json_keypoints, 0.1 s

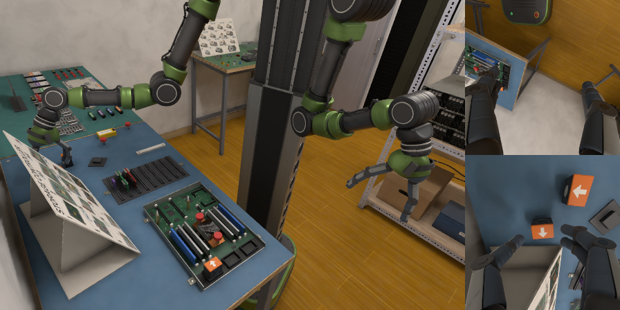R 522 -566 70, 0 0 -100, -98 17 0, 57, tips 0 -38 145, 12 37 146, -12 36 147. L 256 424 229, 19 -26 -95, 5 97 -25, 126, tips 0 75 145, 12 -74 147, -12 -74 146. Base. Camera 919 346 702, -73 -38 -57, -51 86 7
{"right": {"points": [523.0, -565.7, 190.0, 560.6, -572.3, 69.8, 484.4, -558.9, 70.2], "thumb": [0.0, -38.0, 145.3], "index": [11.5, 36.5, 146.5], "middle": [-11.5, 36.4, 146.7]}, "left": {"points": [233.8, 455.4, 342.6, 259.5, 495.0, 210.3, 252.6, 353.9, 247.4], "thumb": [0.0, 74.7, 145.3], "index": [11.5, -74.1, 146.5], "middle": [-11.5, -73.8, 146.4]}, "base": [0.0, 0.0, 0.000]}

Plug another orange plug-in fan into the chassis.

{"right": {"points": [523.4, -565.8, 168.0, 560.6, -572.3, 47.8, 484.3, -558.9, 48.3], "thumb": [0.0, -37.6, 145.8], "index": [11.5, 36.2, 146.5], "middle": [-11.5, 36.0, 146.7]}, "left": {"points": [234.3, 455.4, 342.7, 260.0, 495.0, 210.4, 253.1, 353.9, 247.4], "thumb": [0.0, 74.1, 145.6], "index": [11.5, -74.1, 146.3], "middle": [-11.5, -73.7, 146.4]}, "base": [-0.1, 0.0, 0.000]}
